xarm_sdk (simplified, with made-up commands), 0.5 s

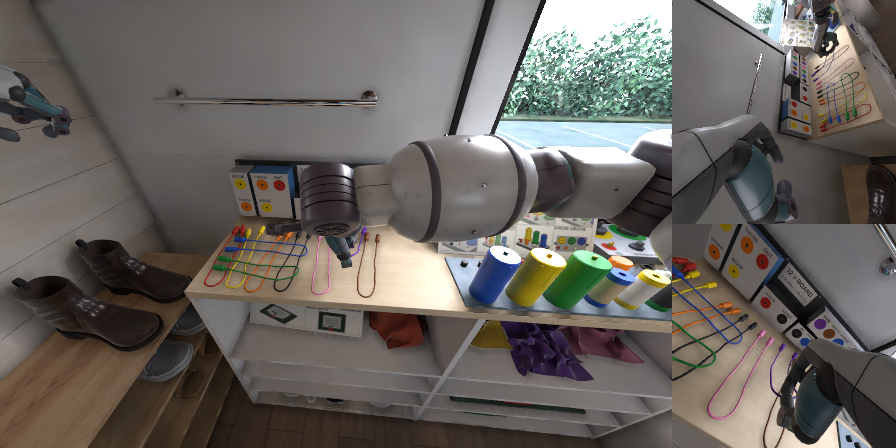R 648 -29 80, -2 -21 -98, 99 -10 1, 0, tips 23 50 135, 28 66 135, 9 56 78. L 694 554 347, 44 25 -86, -51 86 -1, 16, tips 24 -33 133, 26 -84 135, 9 -54 93. Base. Head 0 35. Camera 262 0 456, 81 0 -58, 0 -100 0
right.set_servo_cartesian([648.5, -29.4, 80.4, 179.7, 12.3, 84.0])
right.set_gripper_position(0)
right.move_thumb(23.3, 50.4, 134.5)
right.move_index(27.6, 66.4, 135.4)
right.move_middle(8.6, 55.8, 78.0)
left.set_servo_cartesian([693.8, 554.1, 347.0, -179.6, 30.5, -149.2])
left.set_gripper_position(114)
left.move_thumb(24.1, -32.6, 133.5)
left.move_index(25.7, -83.7, 135.1)
left.move_middle(8.6, -54.2, 92.5)
base.move(0.0, 0.0, 0.0)
head.move(-0.1, 35.5)

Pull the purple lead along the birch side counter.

right.set_servo_cartesian([604.5, -24.9, 11.7, 180.0, 12.4, 84.0])
right.move_thumb(25.3, 57.4, 130.5)
right.move_index(28.6, 62.4, 133.4)
right.move_middle(8.6, 55.9, 78.0)
left.set_servo_cartesian([694.2, 553.9, 346.3, -179.6, 30.4, -149.3])
left.set_gripper_position(112)
left.move_thumb(24.3, -32.9, 133.3)
left.move_index(25.9, -83.3, 135.4)
left.move_middle(8.6, -54.5, 91.8)
base.move(0.0, -0.1, 0.0)
